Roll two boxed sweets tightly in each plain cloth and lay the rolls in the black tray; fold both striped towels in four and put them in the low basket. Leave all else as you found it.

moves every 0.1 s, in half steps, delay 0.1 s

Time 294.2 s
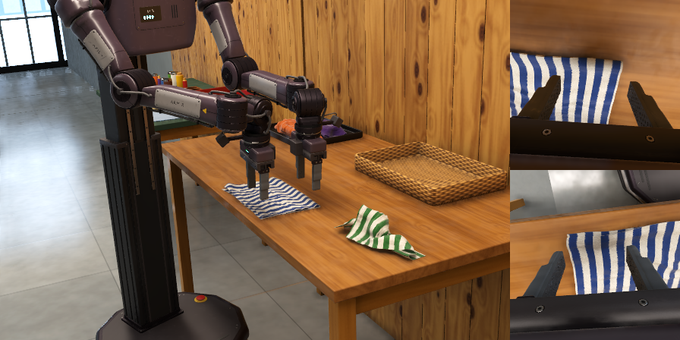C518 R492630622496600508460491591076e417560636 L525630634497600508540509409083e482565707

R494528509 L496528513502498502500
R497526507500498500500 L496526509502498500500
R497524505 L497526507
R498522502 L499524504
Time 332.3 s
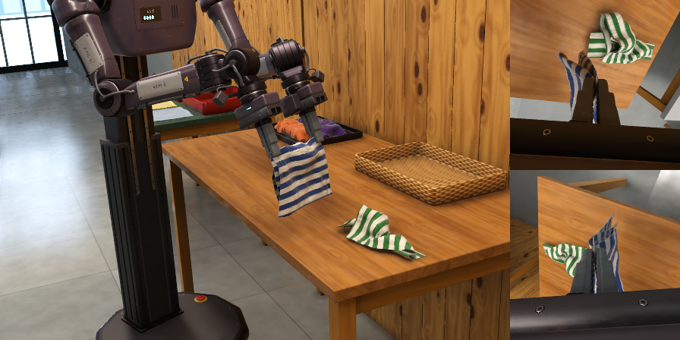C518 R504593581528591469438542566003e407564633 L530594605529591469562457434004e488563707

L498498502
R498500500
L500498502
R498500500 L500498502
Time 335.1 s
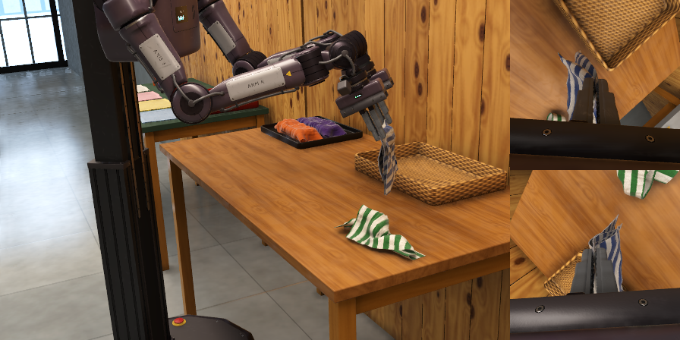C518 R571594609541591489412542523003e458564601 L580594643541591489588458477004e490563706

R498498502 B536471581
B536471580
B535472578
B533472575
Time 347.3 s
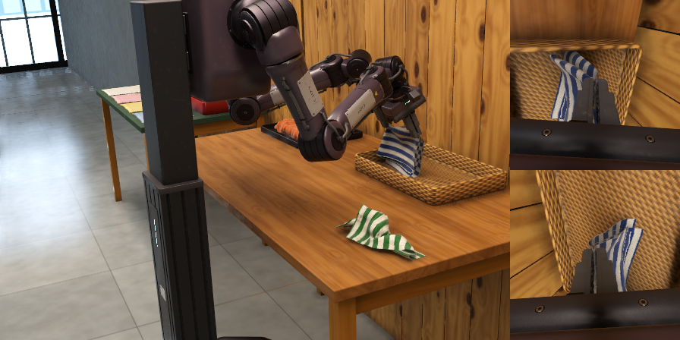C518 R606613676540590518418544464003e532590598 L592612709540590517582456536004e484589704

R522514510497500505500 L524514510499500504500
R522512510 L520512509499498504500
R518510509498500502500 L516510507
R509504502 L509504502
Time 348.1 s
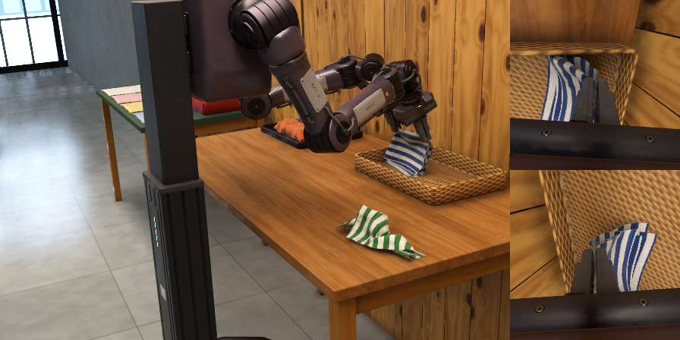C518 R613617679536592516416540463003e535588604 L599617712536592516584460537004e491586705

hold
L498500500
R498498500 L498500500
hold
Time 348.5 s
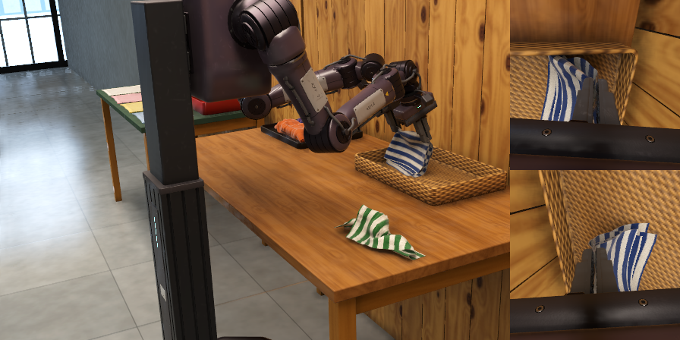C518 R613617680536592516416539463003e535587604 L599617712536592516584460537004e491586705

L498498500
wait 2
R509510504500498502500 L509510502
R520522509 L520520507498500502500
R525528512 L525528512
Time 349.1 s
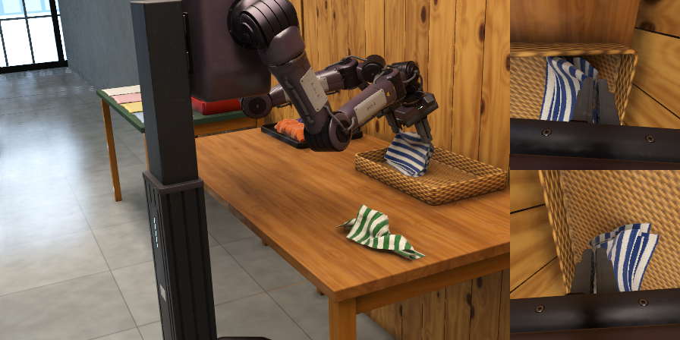C518 R615619680535592516416539462003e535587605 L600619713536592516584461537004e492585705

R526530511498500500500 L527530513
R526530511e517488525 L525530512500500500500
R522528510500500500500 L522528510
R518526509 L520526509
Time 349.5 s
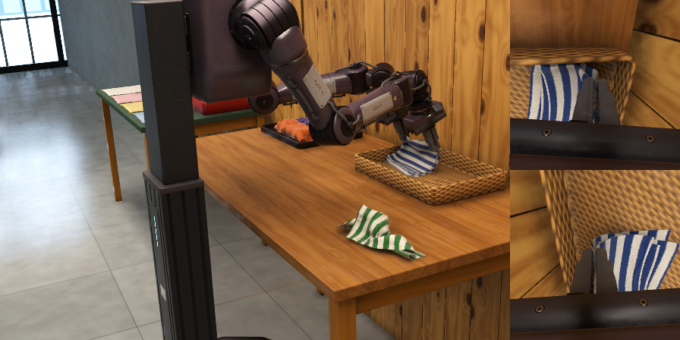C518 R621626683535593515416538462003e538585610 L607626716534593515585462538004e497582706

R518524507 L518524507
R517524505 L516522507
R515522505 L516522507500500500500
R513520506 L513520506
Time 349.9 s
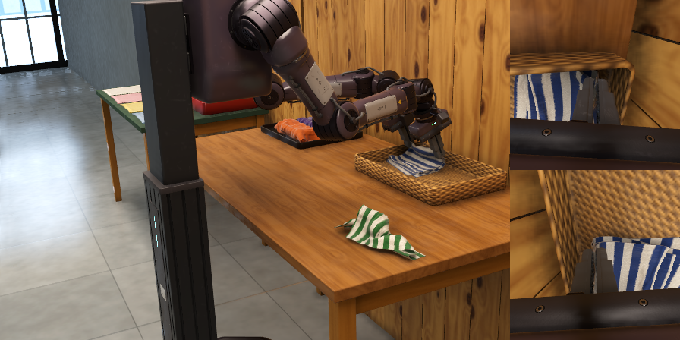C518 R626632685535593515416538462003e541582613 L611631718535593515585462538004e501579707

R511520506 L511520504
R511516504 L511518504
R509514502 L509514504
hold
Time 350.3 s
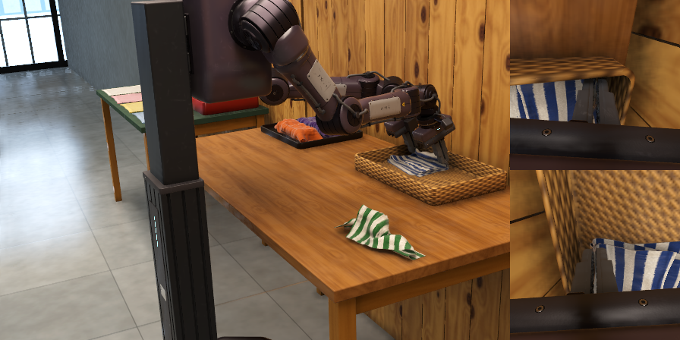C518 R629636687535593515416538462003e543580615 L614636719534593515585462538004e505576708

R500500500
hold
hold
hold
hold
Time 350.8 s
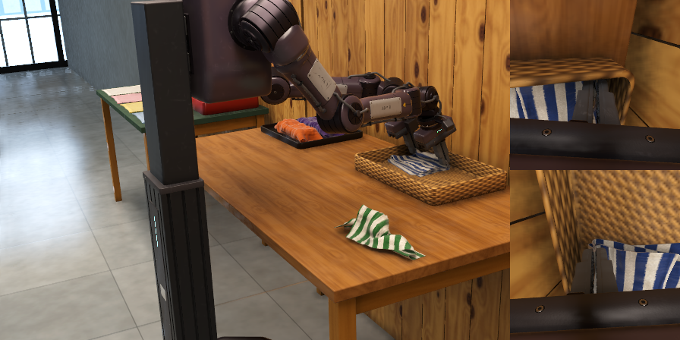C518 R629637687535592515416538462003e544579616 L615637719535593515585462538004e506575708

L498498498
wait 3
R498500498500500500510 L498498498500500500510
L498500498
R498500498 L498500498
R498502498 L498500498
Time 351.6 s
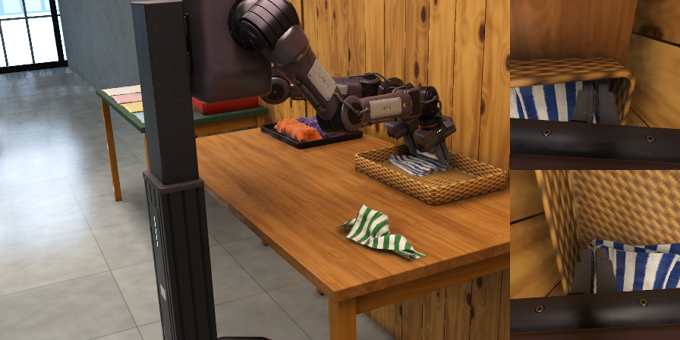C518 R629637687535592515416538462006e544579616 L615637719534593515585462538011e506575707

hold
hold
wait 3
R498496498
R496490499 L496490499
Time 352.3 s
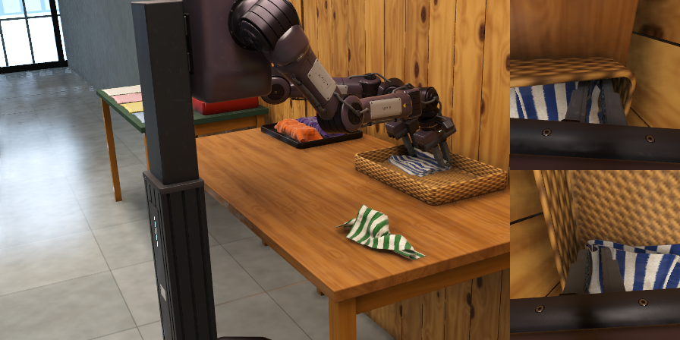C518 R629638687535593515416538462013e544579616 L615637719534593515585462538014e506575707

R493484497 L493482497
R491474496 L489474496
R489468494 L487470494
R486470492 L487470494
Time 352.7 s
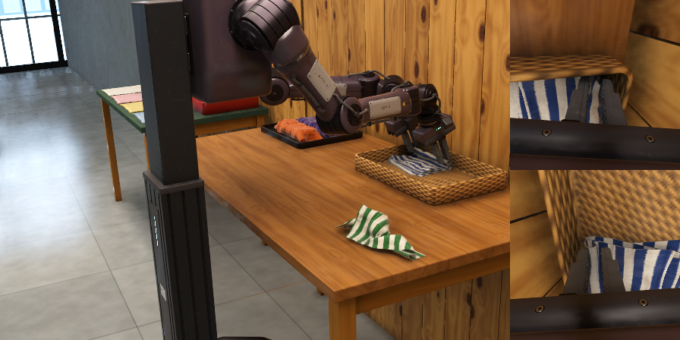C518 R628634687535593515416538462013e543580615 L614634719535593515585462538014e504576708

R484476493500500502510 L485474495500500500509
R482482493499500504500 L482482493498500502500
R480486491499500504519 L480488491497500505518
R476490490497500507500 L477490488498500509500
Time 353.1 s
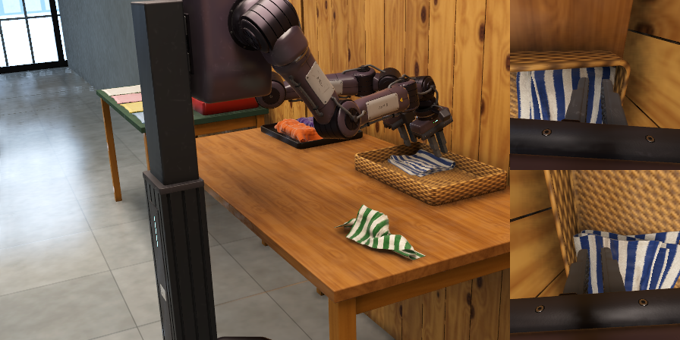C518 R625629685534593515415537462019e541582613 L611629718534593515585463538014e502579707

R473492487494500511509 L471494487496500511527
R471492487494500513500 L471492487494500513500
R471494487494500513509 L470494489494500513509
R475494488494500513500 L474494489494500513500
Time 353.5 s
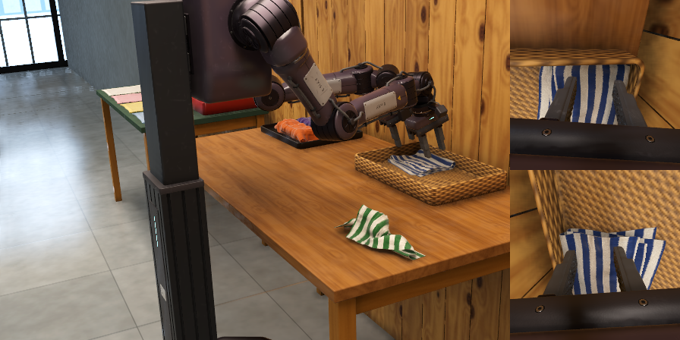C518 R620628683527596512413529461041e540583613 L606628715527596512587471539041e501580705

R478496492496500511500 L478496490496500511500
R487496494 L487496494
hold
R498498498498500500500
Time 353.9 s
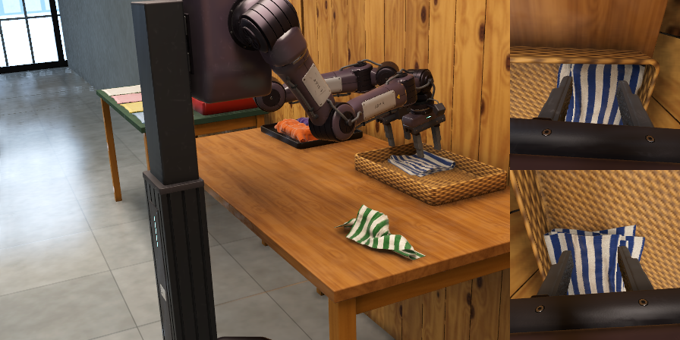C518 R616627681520598509411522460051e539583614 L602627713520598509589478540050e501581702

hold
hold
hold
R498488498e503488506 L498490498e506486499
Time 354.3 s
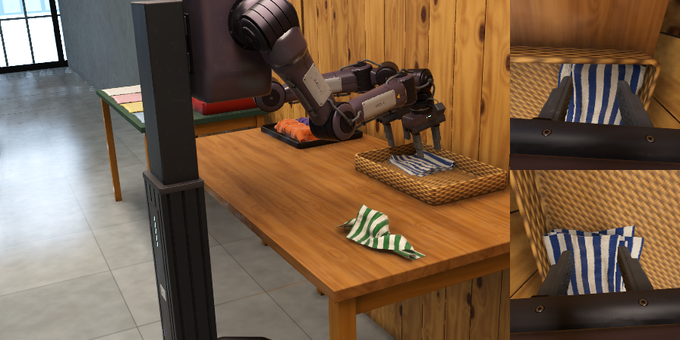C518 R616627681519598508411521460051e539583614 L601627713520598509589479540050e501581702

R498474498e503472506 L498474498e506472499
R498460500e503460504 L498460498e506458499
R498450498e505454503 L496450499e508454499
R498448498e505454503 L496448499e508452501
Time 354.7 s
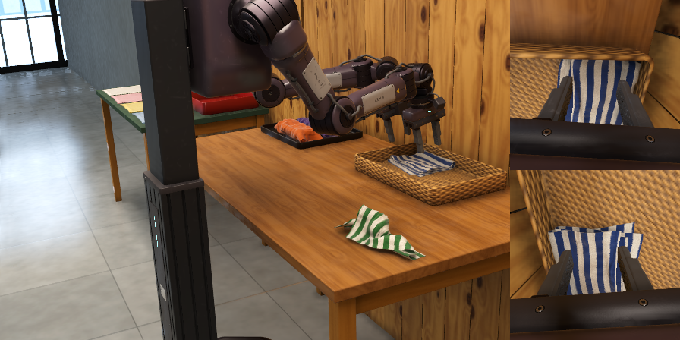C518 R616622681519598508411521460051e539578615 L602622713520598509589479540050e501576702

R498454498e505454505 L498452500e508452501
R498458498e505454505 L498458500e508452501
R498458500e505454503 L498458498e508452501
R498458498e505456503 L498458500e506454501
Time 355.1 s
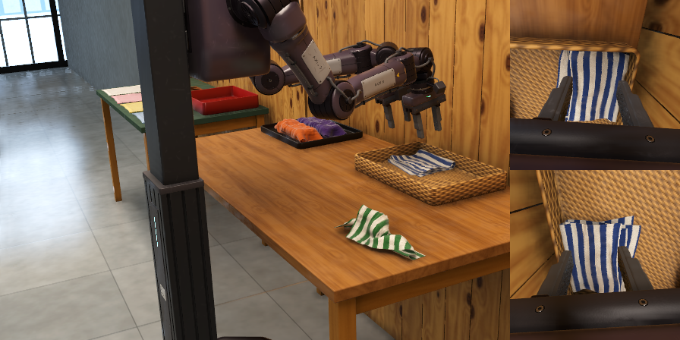C518 R616611681519598508411521460051e539569615 L601611713520598509589479540050e501567702

R498462498e503456504 L498462500e506454501
R498474498e503460504 L496476499e507458503
L496490499e507476503
hold
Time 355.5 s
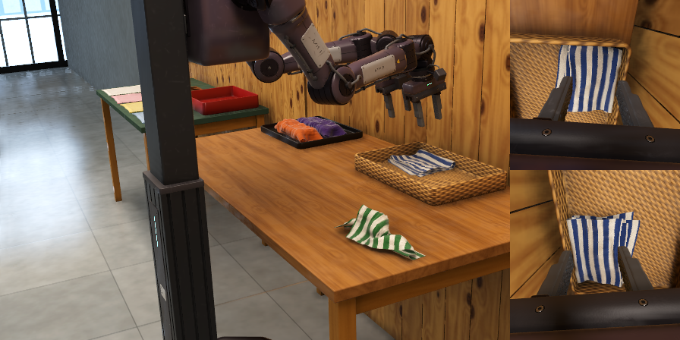C518 R616604681519598508411521460051e539560615 L601604713520598509589479540050e501558702

hold
hold
L498496498500500500500
R497498496500498500500 L493498495
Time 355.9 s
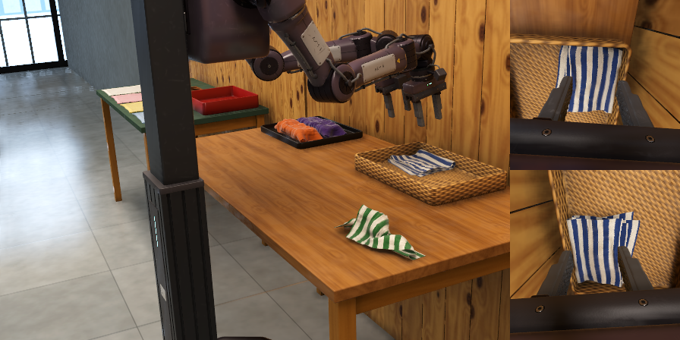C518 R616604681519598508411521460051e539560614 L601604713519598509589479540050e501558702

R494502487498488502500 L479502486
R490506477498478502500 L465506476
R489510472497474505500 L454510470
R488510468497470505500 L449510465
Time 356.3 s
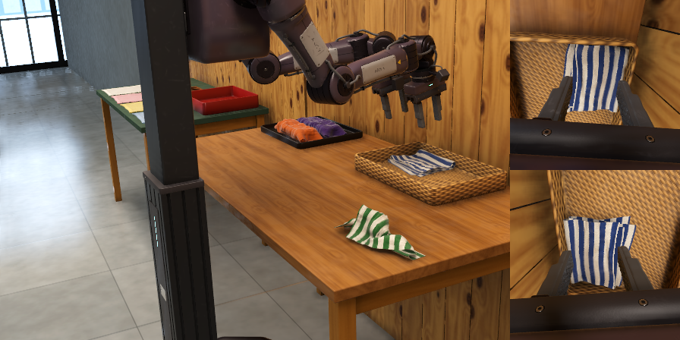C518 R615605679517598509414519452051e538561613 L598605711519598509589479540050e497560701

R488510468497468505500 L448512463
R488512468495466505500 L448512463
R488512470495464505500 L451512464
R487512472497466505500 L455514467
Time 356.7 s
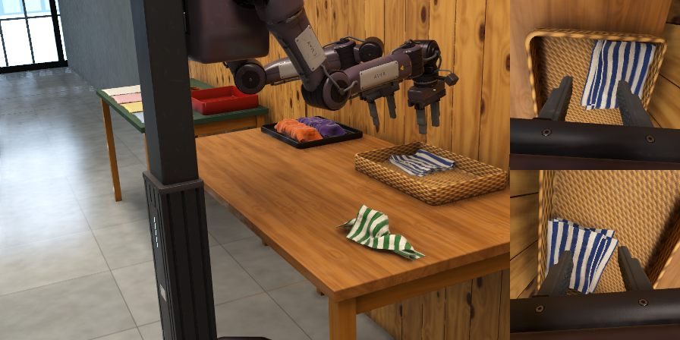C518 R613608672511599509428515432051e535563611 L587607702520598509589478540050e487567698

R488512478499466504500 L462512472
R489512484498466502500 L469512477
R490512488498468500500 L478514482
R490512490498468500497 L485514484498500502500
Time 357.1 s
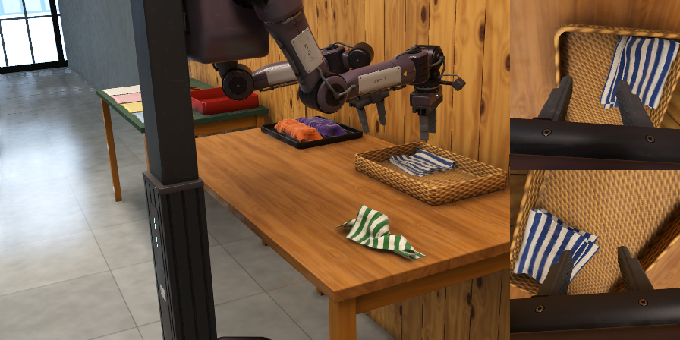C518 R611611667506599510448511415051e533564611 L579610696520598509589478540050e479570696

R490512492500468500497 L488514488
R491512494500468500500 L488514488498500502497
R491512494500468500500 L488514488499500504500
R493512493500466500500 L488514488497500505500
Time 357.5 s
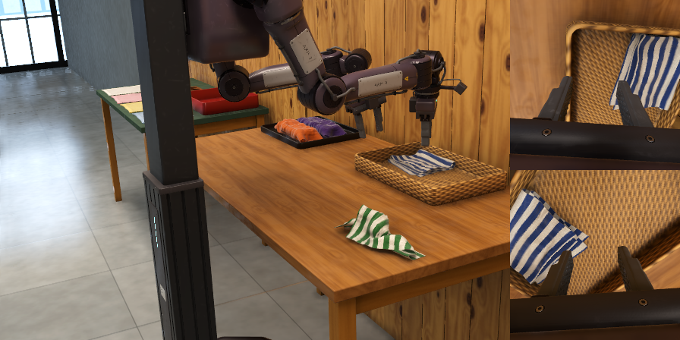C518 R609614665503599510471511405051e533564610 L576614693518598508590480540050e477570696

R493512493500466500500 L490514490497498505500
R493512495500466500500 L490514490499498504497
R491512496500468500500 L492514489499500504500
R491510496500470500500 L492514491497500505500
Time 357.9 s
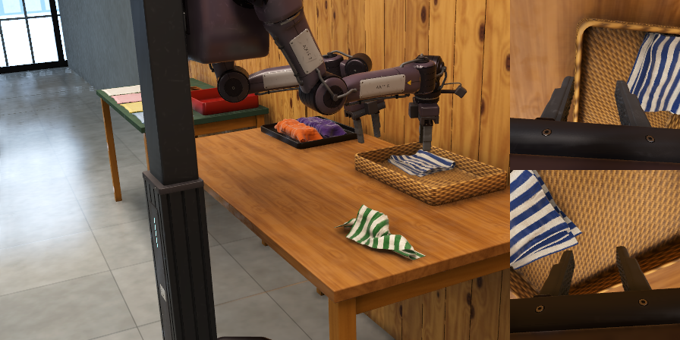C518 R608617664501599511493511401048e534564610 L574617691515599506590484541046e477571695

R493510495500470500497 L493512493497500505500
R493510495500470500500 L491512494499498504500
R493510495500472500500 L493510493499498504497
R493510497500474500500 L493508495
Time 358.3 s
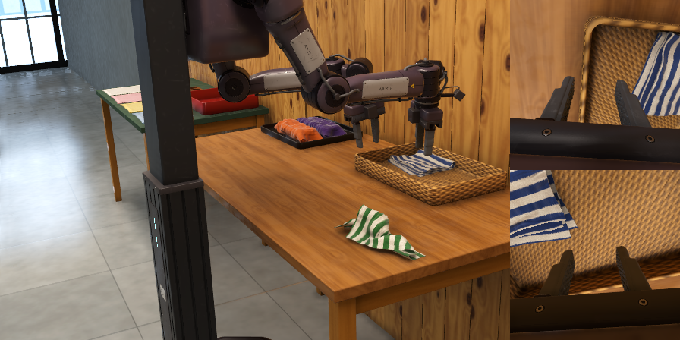C518 R607620663498599510517510402048e535564610 L573620689511599505590488541046e477570693

R495508497500478500500
R495504497500482500500
R495502497500490500500
R496500499
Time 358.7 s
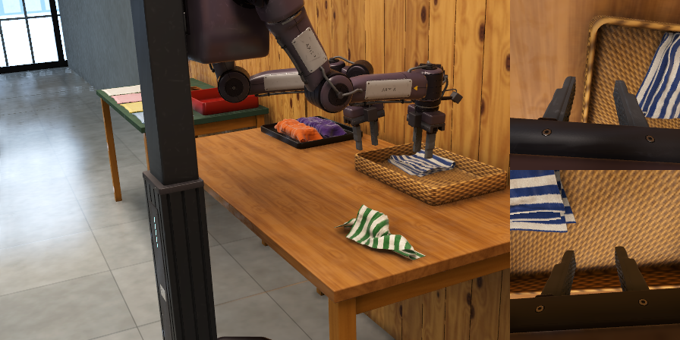C518 R606622662496599510536510407045e537563609 L572622688509599504590490542043e477571693

L498498498
hold
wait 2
R496496501
hold
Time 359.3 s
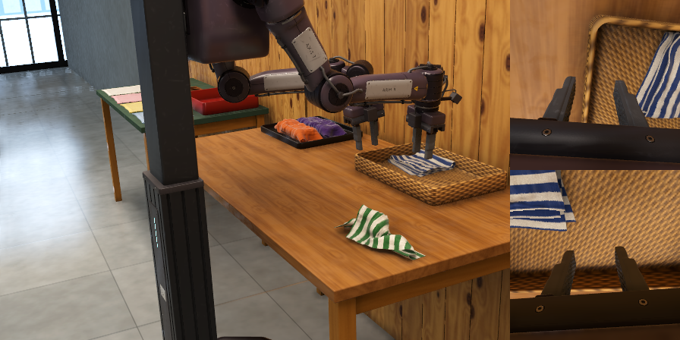C518 R606622662496599510537510408045e537563609 L572622688509599504590490542043e477571693

hold
hold
B498498500
B494492500
B487485499
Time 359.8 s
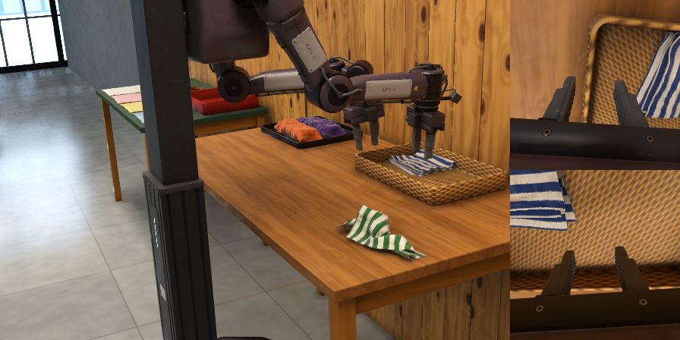C518 R606622662496599509537510408045e536563609 L572622688509599504590490542043e477571693

B481477499
B476471499
B472465499
B467460498
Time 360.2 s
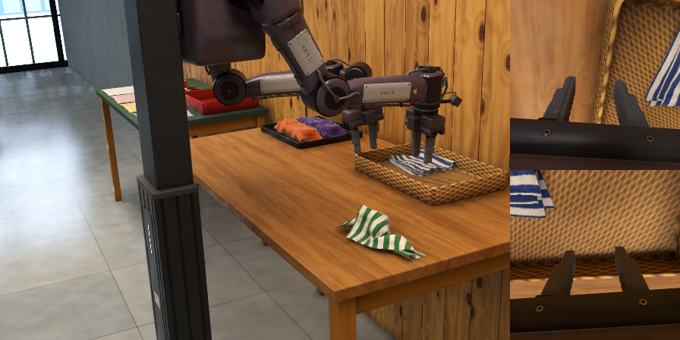C518 R603622650496599509537510408045e533563597 L569622676510599504590490542043e474571681

B463456498
B461453498
B459450498
B457448498
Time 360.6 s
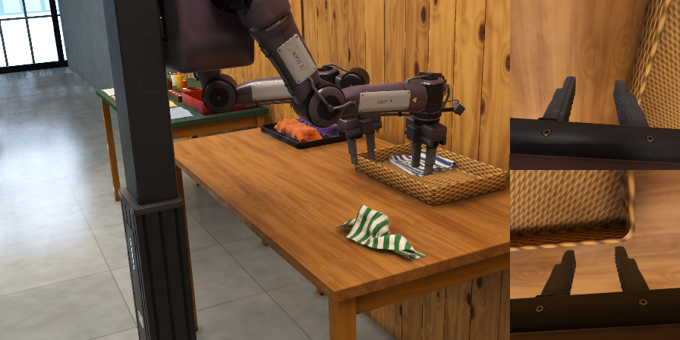C518 R597622625496599509536510407045e527563573 L563622652510599504590490541043e468571657

B456447498
B457447498
B459449498
B461452499
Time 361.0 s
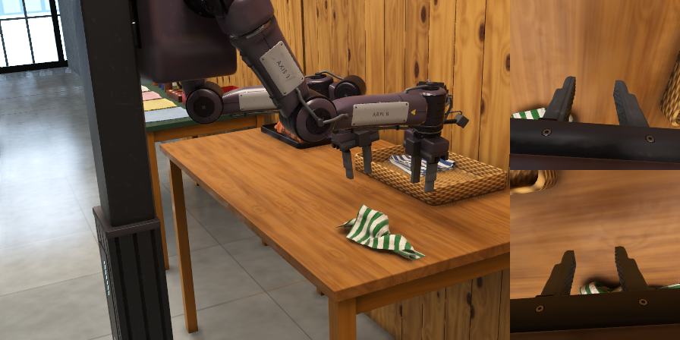C518 R589622594496599510536511407045e519563543 L556622621509599504591490541043e461570628

B463455499
B466459499
B470464498
B475470498
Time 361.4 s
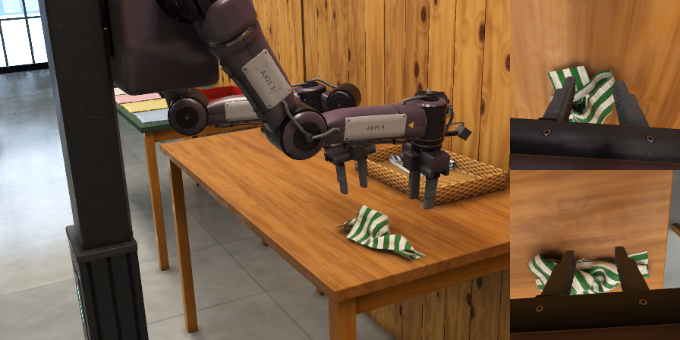C518 R582622569496599510535510407045e512563518 L549622596510599504591489540043e455571602

B480476499
B485482500
B491489500
hold
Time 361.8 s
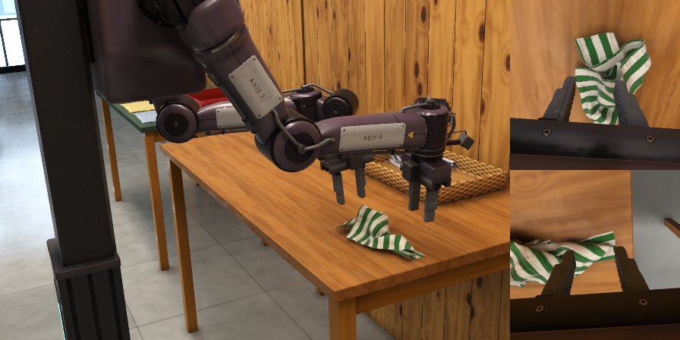C518 R579622554496599510535511407045e509563503 L546622581510599504591489540043e451570588

hold
R498500502500500500497 L498500502500500498496 B500500500
R498506498500498500500 L495506497503500493500
R495512495500496500500 L492512489506500489494
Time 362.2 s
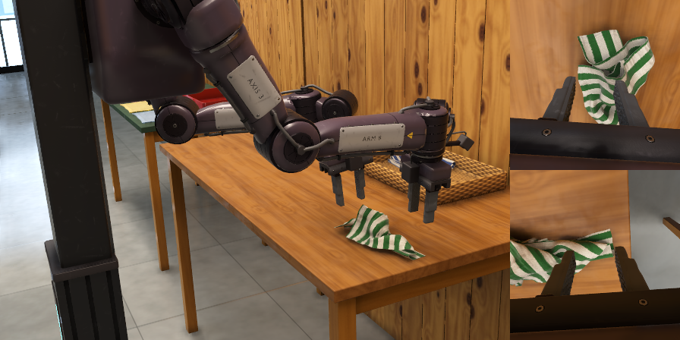C518 R578622554496599510535510407045e508563502 L546622581510599504591489540043e451571587

R495518495500494500500 L490516490507500484500
R498522498500492498500 L490520492507502482500
R498524500500492498500 L491524494507502482494
R500524498500492500496 L490526492507500480500
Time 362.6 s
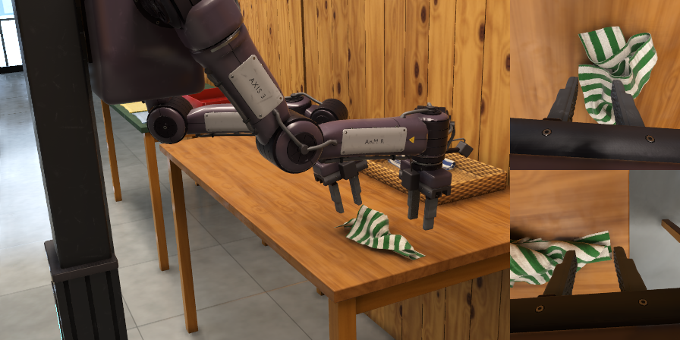C518 R578626553496599509538510408042e510563500 L545625578519598509590479539037e445571594

R498526498500494500500 L490524492507500480494
R497526496502494500500 L490524492507502482500
R498526498 L494524491507502482495
R498524498500498500500 L495524495507500484500
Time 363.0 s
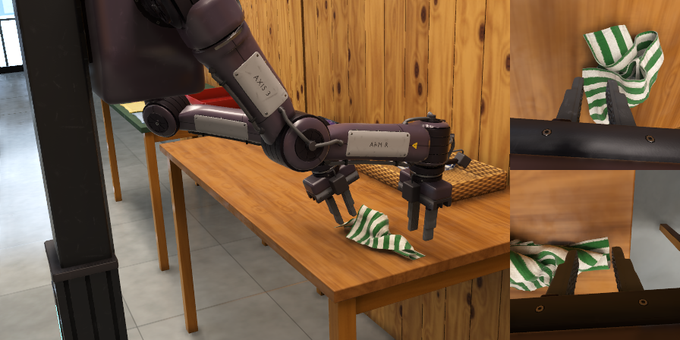C518 R578632553495600509543510410038e512562498 L543631577532594514586465537025e442569606

R498526498 L500524498506500487500
R498526498 L502524500504500489500
R498522500 L502522502502500491500
R498518500 L504518501503500493500
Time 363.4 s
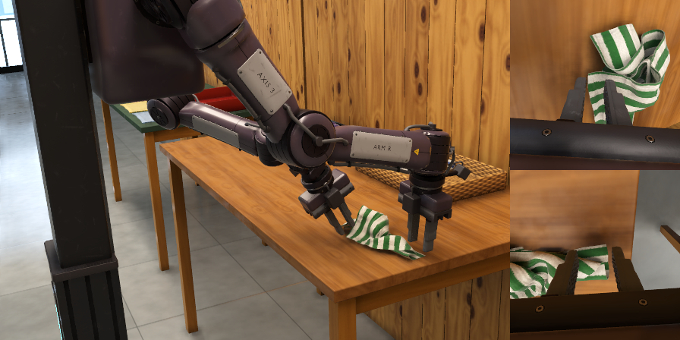C518 R578639552495599509545510411038e514561497 L543637576543588519581453535020e444567612

R498512498 L502512502
R498508498 L502506500
R498504498 L500504500
R498502500
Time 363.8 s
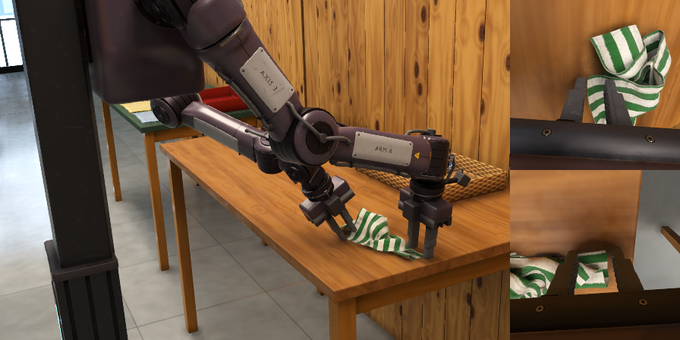C518 R578643552495599509545510411038e515560497 L544641576546587520580450534020e446566612

L498500500
hold
L500500498
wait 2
R496500503
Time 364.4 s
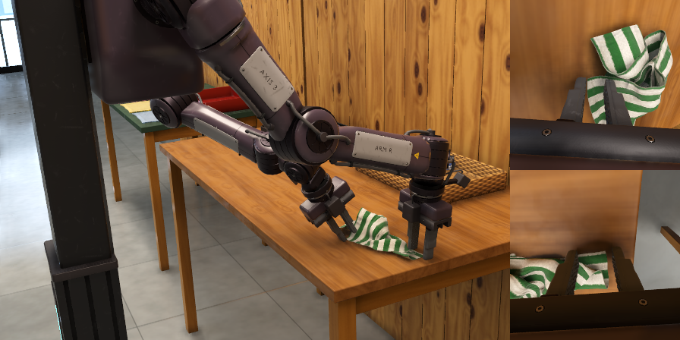C518 R578643552495600509545510411038e515560497 L544641576546587520580450534020e446566612

R495500505 L500500500
R495500505502498500497
R493502507 L502500500
R493502507500500500497
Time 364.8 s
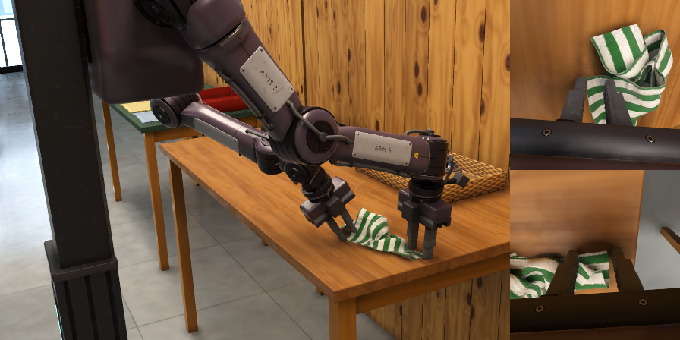C518 R578643553496600509545510411038e515560497 L544641576546587520580450534020e446566612

R492502510
R492500510 L502500502
R492500510 L502500502
L503500504
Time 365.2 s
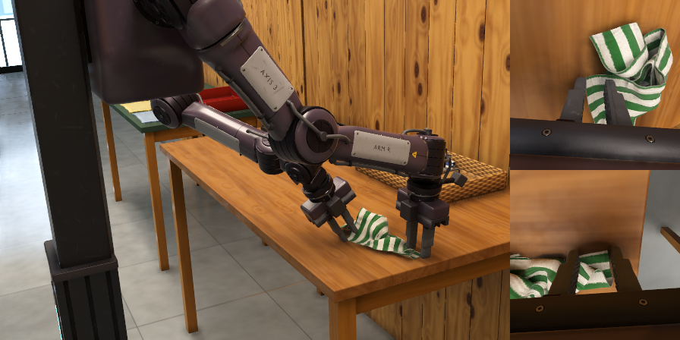C518 R578643554496600508545509411035e515560498 L544641576546587520580450534021e446566612

R495498505 L503498504
R495496505 L503498504
R494494503 L502496502
R494492501 L502494500
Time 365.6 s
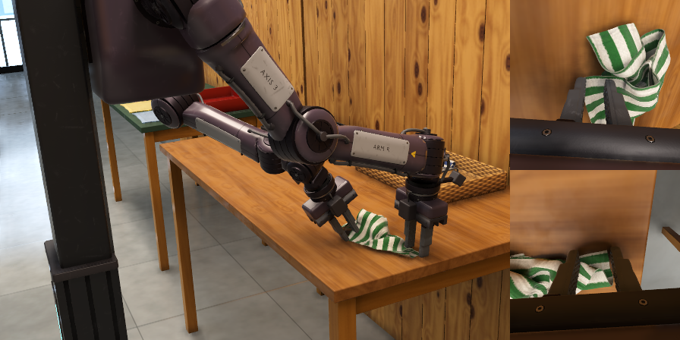C518 R577643555495600509545510411035e515560498 L545641577546587520580450534020e446566611

R496492501 L502494500
R496492503 L502494502
R496492503 L502494502
R494492503 L502494502
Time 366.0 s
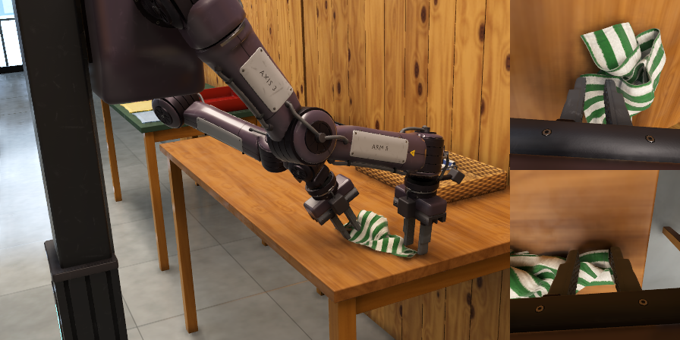C518 R576641556495600509545510411035e514560498 L546640577546587520580450534020e447566611

R494494503 L502494502
R495494505 L502494502
R495492505 L502494502
R496492503 L502496502
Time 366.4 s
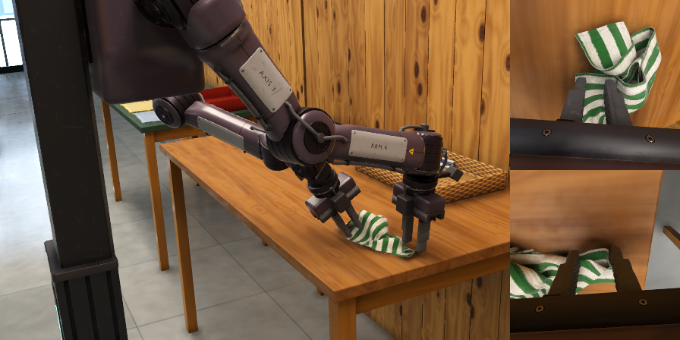C518 R576640557495600509545510411035e514560499 L547639577546587520580450534020e447566611

R496494503 L502498502
R494494503 L502500502
R494496503 L502500502
R494500503 L504502501
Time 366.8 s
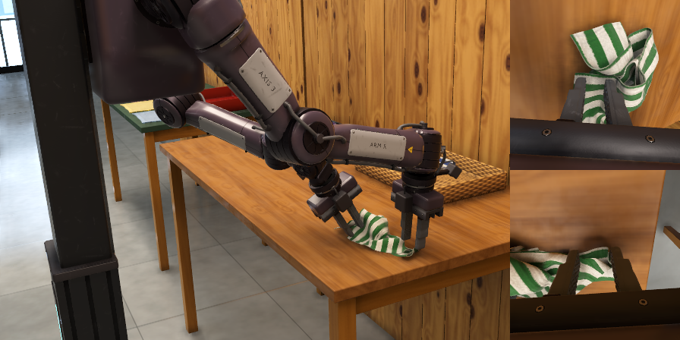C518 R576639558495600509545510411035e514560499 L548639578546587520580450534020e447566611

R497500505 L504504501
R497500505
R494502503 L502502500
hold
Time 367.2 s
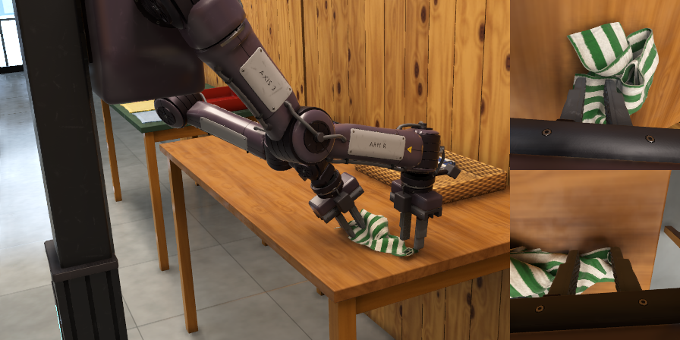C518 R575640559495600509545510411035e514560500 L549640578546587520580450534020e448566611

hold
hold
R502498498509500504495 L496496501
R504496497518500509500 L496494499
R505496493522500510494e506496501 L496492499
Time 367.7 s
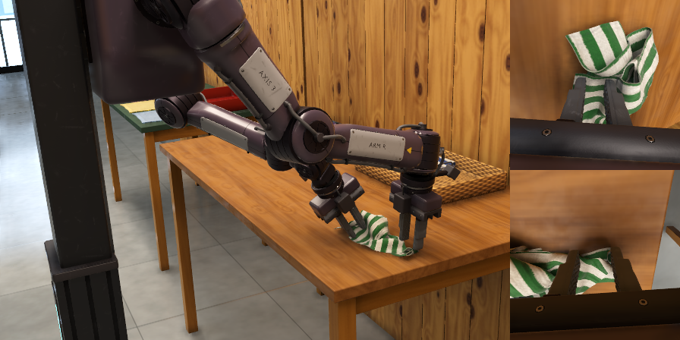C518 R575640559494599511545513412035e514560500 L549640578546587520580450534020e448566610

R506498489520500511494 L493492497
R502500489516500509494 L491492498
R503500493513500506494 L493494497
R501502494509500502494 L493498497498500502500
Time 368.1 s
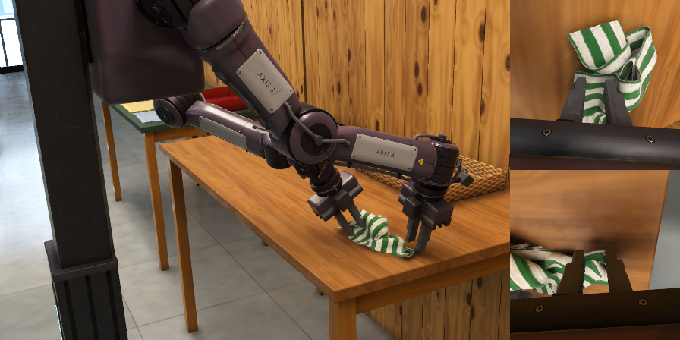C518 R577640557486596526543529415023e515559499 L548638578546587520580450534020e448566611

R499502494502500500494 L489500498497500507500
R499502494500500500493 L489500496494500511500
R499502494498500500495 L489500496493500516500
R501500494495500497500 L489500496493500520500
